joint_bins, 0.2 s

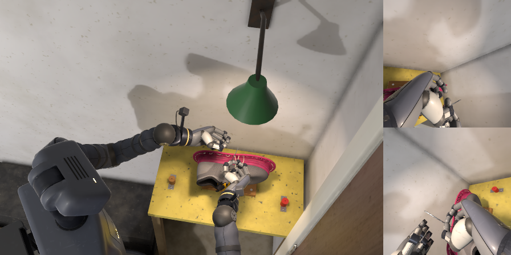R joints 50 36 -63 112 22 -35 144, 568 36 312, 19 98 -8, 91 -20 -35, 0, tips 18 40 106, 20 51 108, 6 44 63, -10 42 57, -22 41 52. L joints 28 19 -22 125 20 -73 122, 575 67 359, 50 -85 -14, -74 -51 44, 5, tips 17 -33 106, 18 -61 108, 7 -44 74, -10 -40 66, -22 -39 59. Torso joints 767. Base. Camera 119 -448 1487, 28 47 -83, 87 -50 1

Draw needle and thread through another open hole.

137 136 129 142 131 112 133 1 128 128 128 128 128 128 128 128 128 128 128 128 128 128 128 132 140 125 121 139 142 107 12 128 128 128 128 128 128 128 128 128 128 128 128 128 128 128 128 128 128 128
